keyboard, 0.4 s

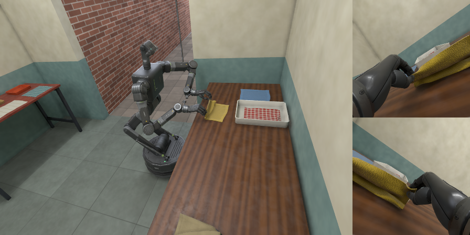R 112 920 1307, 73 67 -14, 64 -74 -21, 0, tips 19 47 122, 20 60 127, 4 51 124, -12 48 122, -28 51 109. L 180 919 1514, 67 67 -31, -64 74 21, 0, tips 13 -46 122, 17 -62 126, 3 -60 126, -12 -52 121, -27 -54 109. Base. Camera 986, -8 58 81, 99 13 0

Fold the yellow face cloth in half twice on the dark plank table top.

R> a38 f22 w13 k2 l8 L> a38 f22 w12 k3 l7 x1 thumb -1 -1 0
